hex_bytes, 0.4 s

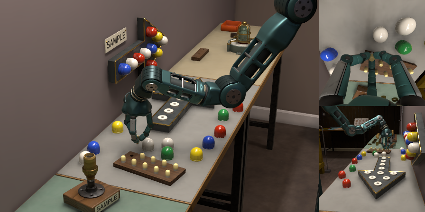R -74 820 1590, 0 100 0, 71 0 -70, 8, tips 0 -13 152, 11 6 152, -11 6 152. Base. Camera 887, 0 41 91, 100 0 0

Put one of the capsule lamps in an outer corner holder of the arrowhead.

C826BD73A80B803946C988008587A87A17C776786B7C7768800800800
